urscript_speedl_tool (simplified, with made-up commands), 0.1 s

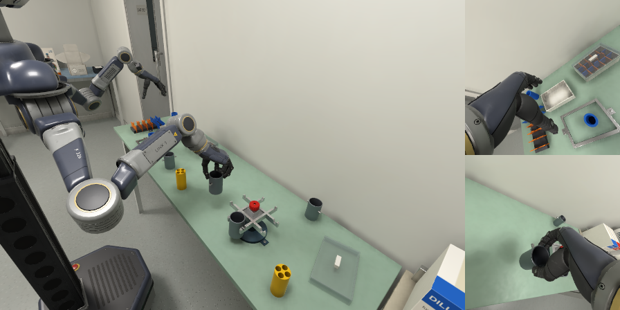R -33 471 647, 0 100 1, 96 0 28, 45, tips 15 15 124, 24 75 125, 7 74 126, -10 41 57, -21 41 52. L -418 364 1221, 0 100 0, -78 0 -63, 96, tips 15 12 123, 21 -106 124, 4 -106 125, -13 -107 122, -28 -104 102. Base. Camera 657, 3 51 86, 100 -5 0

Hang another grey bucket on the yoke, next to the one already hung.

right: speedl(in_tool([-0.095, 0.171, -0.019, 0.00, 0.01, 0.71]), a=5)
right: rq_move(176)
right: set_thumb([0.010, 0.017, -0.012])
right: set_index([0.000, -0.011, -0.001])
right: set_middle([-0.009, -0.011, -0.002])
right: set_ring([-0.009, 0.008, -0.004])
right: set_little([0.000, 0.000, 0.000])
left: speedl(in_tool([0.000, 0.000, 0.000, 0.00, 0.00, 0.00]), a=5)
left: rq_move(0)
left: set_thumb([0.000, 0.000, 0.000])
left: set_index([0.000, 0.000, 0.000])
left: set_middle([0.000, 0.000, 0.000])
left: set_ring([0.000, 0.000, 0.000])
left: set_little([0.000, 0.000, 0.000])
set_base([0.000, 0.000, 0.00])
